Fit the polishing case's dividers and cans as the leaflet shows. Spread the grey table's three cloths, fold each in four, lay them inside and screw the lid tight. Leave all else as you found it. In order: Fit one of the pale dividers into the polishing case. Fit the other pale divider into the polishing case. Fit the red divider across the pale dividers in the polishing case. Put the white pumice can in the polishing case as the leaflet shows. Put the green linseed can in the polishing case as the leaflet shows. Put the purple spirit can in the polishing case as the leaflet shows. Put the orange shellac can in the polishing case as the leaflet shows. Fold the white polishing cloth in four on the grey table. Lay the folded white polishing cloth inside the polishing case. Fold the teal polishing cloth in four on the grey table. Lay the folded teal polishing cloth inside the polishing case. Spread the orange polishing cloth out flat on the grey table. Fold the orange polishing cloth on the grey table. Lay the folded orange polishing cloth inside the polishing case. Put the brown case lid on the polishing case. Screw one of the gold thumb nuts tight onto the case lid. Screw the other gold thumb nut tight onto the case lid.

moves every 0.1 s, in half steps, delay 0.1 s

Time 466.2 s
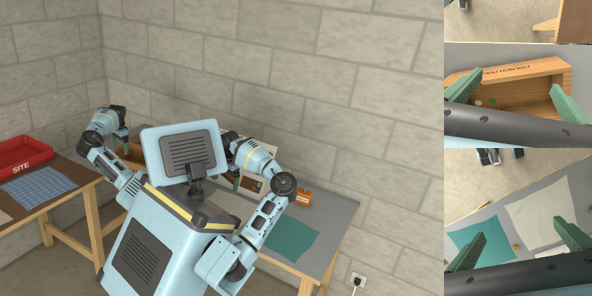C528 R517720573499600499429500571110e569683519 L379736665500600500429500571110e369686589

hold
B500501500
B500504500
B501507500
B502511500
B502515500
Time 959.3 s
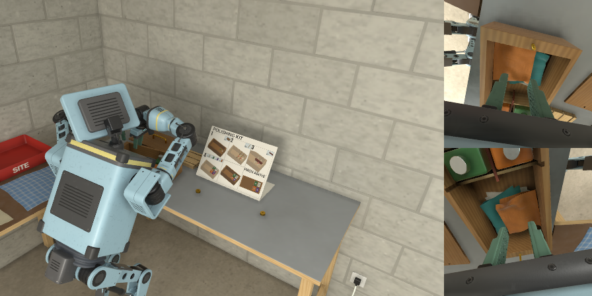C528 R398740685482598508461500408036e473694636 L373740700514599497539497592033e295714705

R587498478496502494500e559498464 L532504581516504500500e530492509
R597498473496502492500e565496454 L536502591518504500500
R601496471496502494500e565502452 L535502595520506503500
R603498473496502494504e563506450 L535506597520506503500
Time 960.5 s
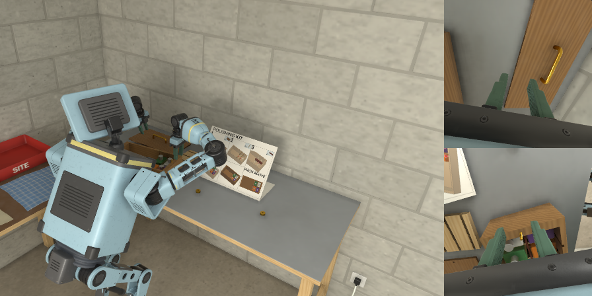C528 R459745665496600502455500411045e509702601 L396752758516595527548469582033e320719712

R561562452498504496500e538536437 L532544581510504494500
R561560452498504498500e534538435 L532542575510504494500
R559560452498506498500e530538433 L526534561508502494500
R557556454498506498500e524536437 L519524545506502496500
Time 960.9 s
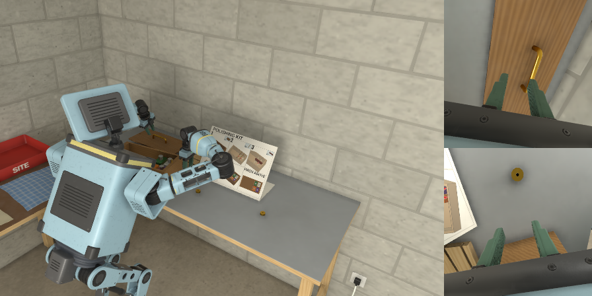C528 R473759654498600501452500412044e517710587 L403761775521592532549462578033e331723713

R549548459498504498500e518530444 L511514526
R537538469498502498500 L506506514502500498500
R523524481498502498500
R512512490
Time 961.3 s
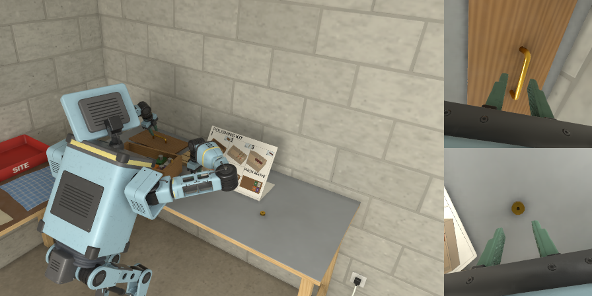C528 R482769646499600500450499414044e520715578 L405764780522591534549459577033e334724713

R506506496
hold
hold
hold
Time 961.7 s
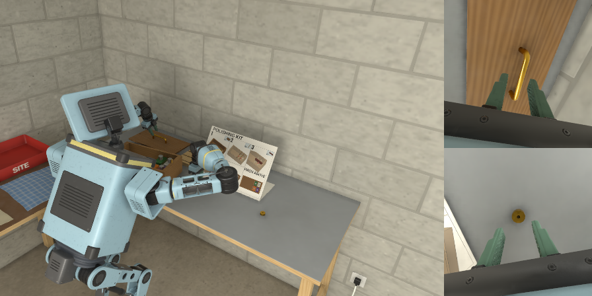C528 R484770645500600499449499414044e520716577 L405764780522591534549459577033e334724713

R500502500500496500500 L504504502
R500508498502490500496 L510508504
R502516496502484500500 L518514506500500502500
R502522496500478500494 L524518509
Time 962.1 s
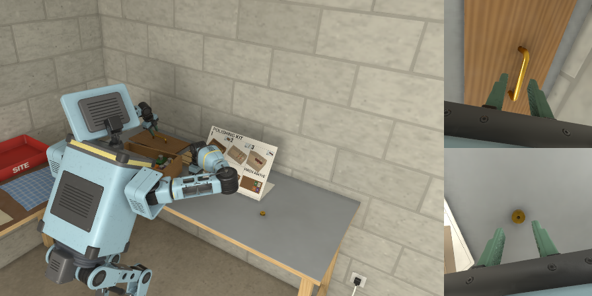C528 R484771645500600500455500410040e520717576 L407765781522591534549460577033e337725713

R502526496500474500500 L526526511498500502500
R502530496500474500500 L522530513
R502532496500480500500 L516530512
R502530498502488500500 L512526512
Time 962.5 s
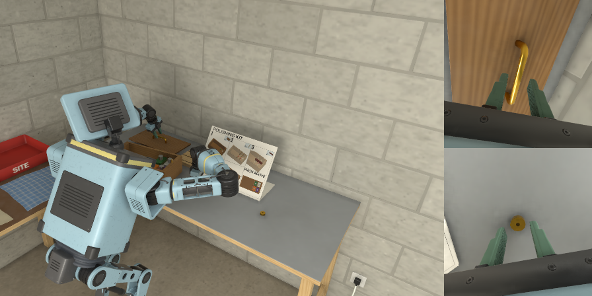C528 R484778644500600500472500404038e520720575 L412771784521592533549461578033e346727711

R500524500502494500500 L508522510
R500520500 L504518506
R500514500 L502510504
R500508498 L500504502
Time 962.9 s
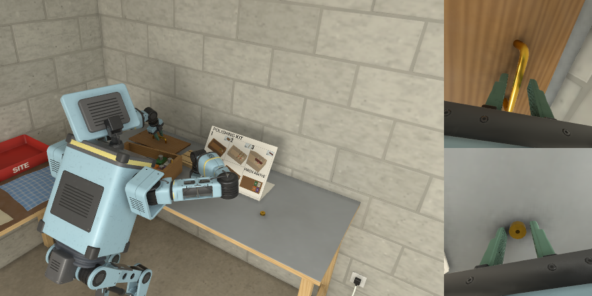C528 R484783644499600501475501403038e521722575 L413775785521592533549461577033e349729710

hold
R500500500
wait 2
R500500500500500500492 L500500498500500502489
R500500500500500500461 L498502496500500502467
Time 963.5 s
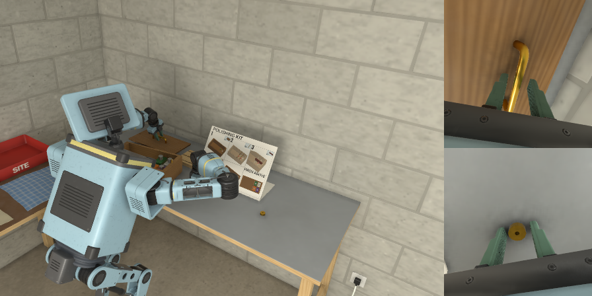C528 R484783644499600501475501403036e521722575 L413775785521592533549461577033e349729710

hold
hold
hold
hold
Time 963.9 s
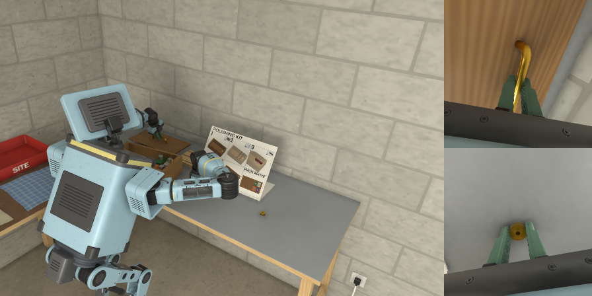C528 R484783644499600501475501403025e521722575 L413776785520592533550461577012e349729711

hold
R500494500 L500496500
R500486502 L500492500
R496474504500500502500e498484502 L498482498
R492462506500500504500e498478502 L498470494
R488446512502502506500 L498460488
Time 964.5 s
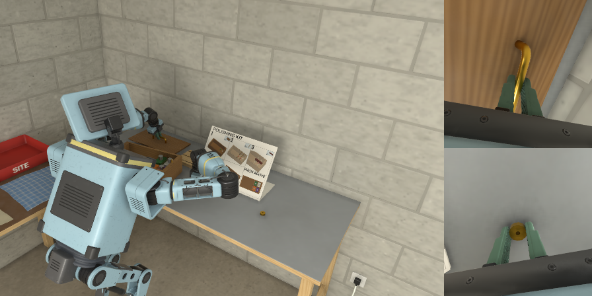C528 R484779645498600501475501403025e520719575 L413774785520592533550461578012e348728711

R481434520502502508500 L498456482e478476503
R475424527502504510500 L499446478
R471422531504504512500 L495448472500498498500
R469422533504504514500 L495450468500498498500
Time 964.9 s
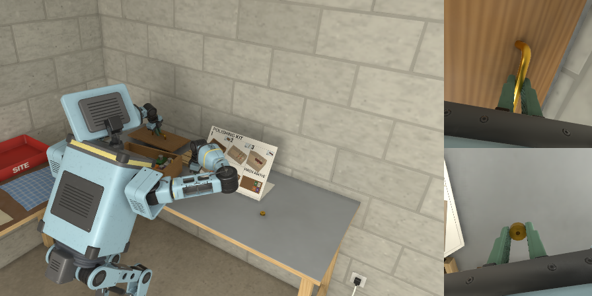C528 R479764650492600503473500404025e519714580 L412765780520592533549461578012e342723712

R467422533504504516500 L495448468500498500500
R469422533506506516500e487468526 L495448468500498500500
R469424533508506518500e487468520 L497452468
R467426531509506522500 L497460474500498500500
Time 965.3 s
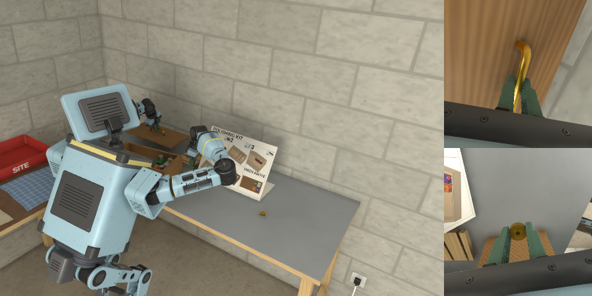C528 R472746657480598507469500405025e516707586 L411755773520592534548461579012e337719712

R467430529509506526500 L499470480
R471436525509508528500 L498482488
R473446523509506526500 L498490496
R480458517507504520500 L500492498
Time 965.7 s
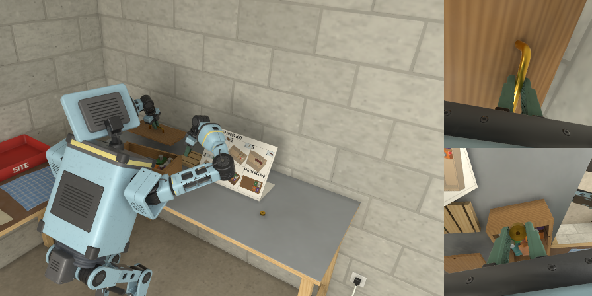C528 R466732664462591515464500407025e515706588 L411750770519592534547461579012e336717712

R486472512506504512500
R494486504504502506500
R498494500
hold
